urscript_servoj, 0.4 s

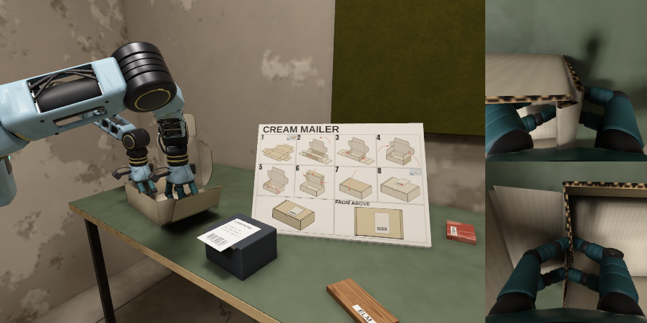R joints 111 27 -129 95 -72 61 147, 483 -127 35, 0 0 -100, -1 100 0, 0, tips 19 0 128, 19 13 128, -19 7 106, -19 -7 106. L joints 102 25 -123 96 96 -67 -23, 465 120 -1, 1 11 -99, -1 99 11, 5, tips 19 3 107, 19 -18 106, -19 -19 107, -19 2 106. Torso joints 613. Base. Camera 90 -826 374, 66 71 -26, 73 -69 -4
servoj([1.9308, 0.4667, -2.2430, 1.6585, -1.2513, 1.0633, 2.5613]) # right
rq_move(255) # right
set_thumb([0.019, 0.000, 0.128]) # right
set_index([0.019, 0.013, 0.128]) # right
set_middle([-0.019, 0.007, 0.106]) # right
set_ring([-0.019, -0.007, 0.106]) # right
servoj([1.7811, 0.4336, -2.1515, 1.6737, 1.6774, -1.1649, -0.3992]) # left
rq_move(244) # left
set_thumb([0.019, 0.003, 0.107]) # left
set_index([0.019, -0.018, 0.106]) # left
set_middle([-0.019, -0.019, 0.107]) # left
set_ring([-0.019, 0.002, 0.106]) # left
set_torso([0.613])
set_base([0.000, 0.000, 0.0000])

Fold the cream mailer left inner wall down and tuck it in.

servoj([1.9268, 0.4609, -2.2420, 1.6480, -1.2496, 1.0641, 2.5585]) # right
set_thumb([0.018, 0.017, 0.118]) # right
set_index([0.019, -0.006, 0.119]) # right
set_middle([-0.019, -0.002, 0.099]) # right
set_ring([-0.019, 0.002, 0.099]) # right
servoj([1.7532, 0.3841, -2.1687, 1.6280, 1.6644, -1.1831, -0.3882]) # left
rq_move(255) # left
set_thumb([0.019, 0.000, 0.105]) # left
set_index([0.019, -0.014, 0.105]) # left
set_middle([-0.019, -0.015, 0.104]) # left
set_ring([-0.019, -0.002, 0.103]) # left
set_torso([0.611])
set_base([0.000, 0.000, 0.0003])
